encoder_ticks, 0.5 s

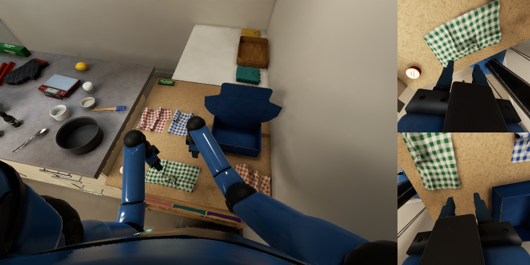R joints -34 27 69 0 -95 -52, 510 70 161, 0 0 -100, 100 -8 0, 43. L joints 12 -3 111 10 -109 -47, 409 247 178, 1 -16 -99, -63 -77 12, 43. Torso joints 835. Base. Head 7 56. Camera 101 9 949, 55 7 -83, 12 -99 0
1667,2352,2829,2050,965,1460,43,2179,2019,3309,2158,805,1512,43,835,0,0,2048,2126,2686

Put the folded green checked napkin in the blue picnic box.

1651,2380,2794,2062,966,1244,43,2163,1994,3336,2136,817,1612,43,835,0,0,2048,2126,2686
